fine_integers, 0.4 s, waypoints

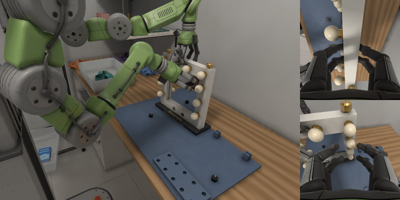R 550 -122 1071, 82 -10 -56, -12 -99 0, 42, tips 18 -34 147, 18 24 147, -18 24 147, -18 -24 146. L 642 4 1105, 5 -1 -100, 100 5 5, 26, tips 19 23 144, 18 -19 144, -18 -19 144, -18 23 145. Base. Camera 40 -646 1391, 46 74 -50, 86 -52 2
54979,-12223,107107,27181,-1614,14455,4226,1814,-3376,14697,1842,2450,14673,-1842,2438,14673,-1842,-2419,14643,64237,370,110530,21320,22492,470,2644,1857,2318,14418,1842,-1926,14375,-1842,-1913,14384,-1842,2335,14484,0,0,0

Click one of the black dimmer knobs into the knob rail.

53240,-4088,98907,25858,-2704,15430,3647,1814,-2593,14681,1842,2629,14669,-1842,2617,14668,-1842,-2603,14639,64338,437,109037,21398,22548,399,1180,1841,-1617,12176,1842,2977,10818,-1842,2969,10966,-1842,-2933,10803,-20,-8,-4
